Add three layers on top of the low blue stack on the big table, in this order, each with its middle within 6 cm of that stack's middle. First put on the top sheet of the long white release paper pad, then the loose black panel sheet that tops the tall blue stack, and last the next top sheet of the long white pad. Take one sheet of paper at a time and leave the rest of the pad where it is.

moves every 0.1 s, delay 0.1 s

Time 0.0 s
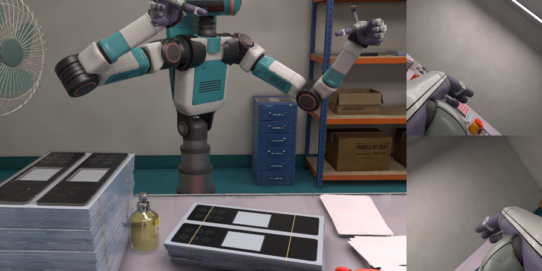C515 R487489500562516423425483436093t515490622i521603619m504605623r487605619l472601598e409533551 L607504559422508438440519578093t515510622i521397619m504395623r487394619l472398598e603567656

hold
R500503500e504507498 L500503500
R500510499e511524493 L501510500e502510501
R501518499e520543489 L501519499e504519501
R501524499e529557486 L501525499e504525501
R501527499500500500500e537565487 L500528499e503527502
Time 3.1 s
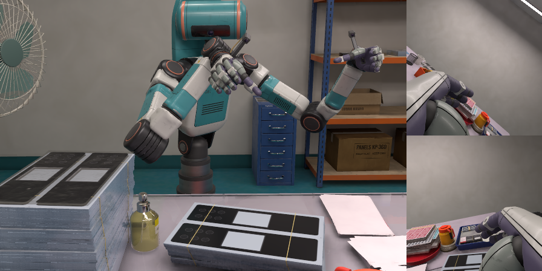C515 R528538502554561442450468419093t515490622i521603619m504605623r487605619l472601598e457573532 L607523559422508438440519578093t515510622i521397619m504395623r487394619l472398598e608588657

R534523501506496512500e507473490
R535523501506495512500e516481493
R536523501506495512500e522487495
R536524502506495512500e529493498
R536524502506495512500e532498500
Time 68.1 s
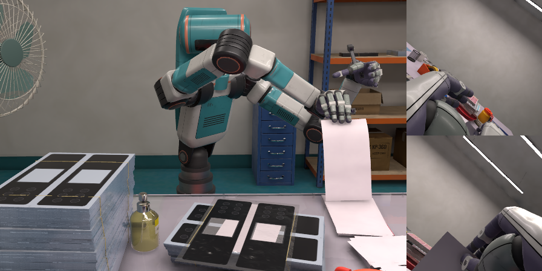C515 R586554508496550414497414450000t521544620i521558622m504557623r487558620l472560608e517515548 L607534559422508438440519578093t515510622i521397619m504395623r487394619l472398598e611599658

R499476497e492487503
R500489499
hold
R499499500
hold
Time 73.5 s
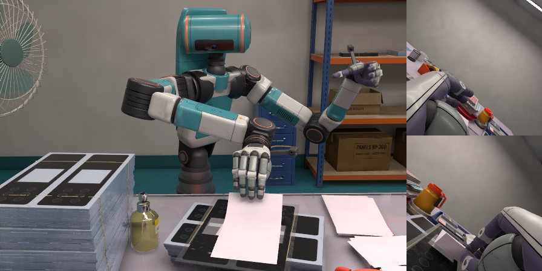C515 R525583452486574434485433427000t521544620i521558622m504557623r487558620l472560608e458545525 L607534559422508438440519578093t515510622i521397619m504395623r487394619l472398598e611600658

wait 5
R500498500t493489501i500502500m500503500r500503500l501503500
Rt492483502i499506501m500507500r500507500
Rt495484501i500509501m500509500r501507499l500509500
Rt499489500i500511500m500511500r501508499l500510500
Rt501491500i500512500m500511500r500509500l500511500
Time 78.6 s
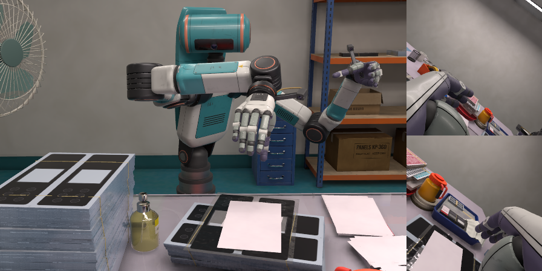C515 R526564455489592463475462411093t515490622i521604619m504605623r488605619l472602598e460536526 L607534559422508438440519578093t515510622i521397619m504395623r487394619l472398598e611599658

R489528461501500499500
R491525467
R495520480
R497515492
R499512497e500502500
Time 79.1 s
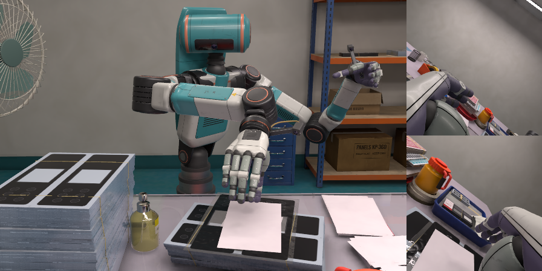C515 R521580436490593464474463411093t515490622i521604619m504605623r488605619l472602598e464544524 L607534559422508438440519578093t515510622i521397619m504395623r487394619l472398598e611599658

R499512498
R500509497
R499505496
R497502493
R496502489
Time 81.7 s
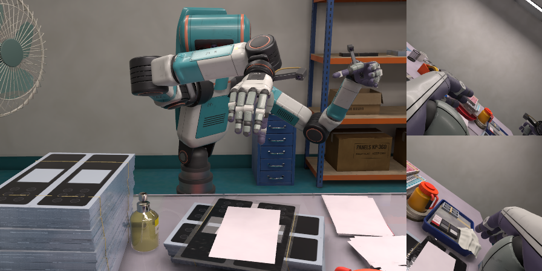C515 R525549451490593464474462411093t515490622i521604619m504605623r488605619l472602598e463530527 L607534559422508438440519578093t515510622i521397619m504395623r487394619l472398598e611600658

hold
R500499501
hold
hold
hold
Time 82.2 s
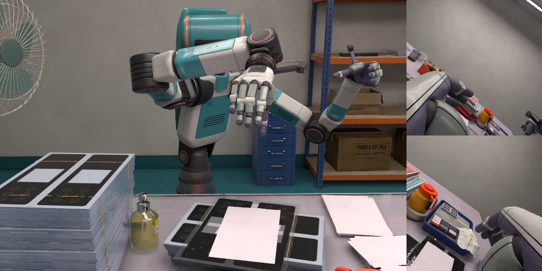C515 R525547452490593464474463411093t515490622i521604619m504605623r488605619l472602598e463529528 L607534559422508438440519578093t515510622i521397619m504395623r487394619l472398598e611599658

hold
hold
hold
hold
hold
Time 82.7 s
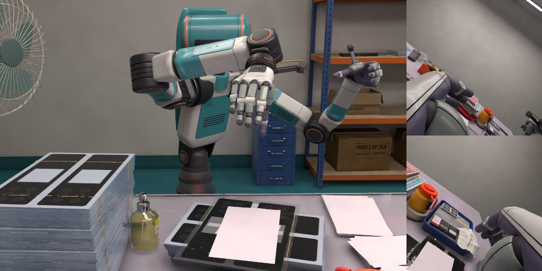C515 R525547452490593464474463411093t515490622i521604619m504605623r488605619l472602598e463529528 L607534559422508438440519578093t515510622i521397619m504395623r487394619l472398598e611599658

done
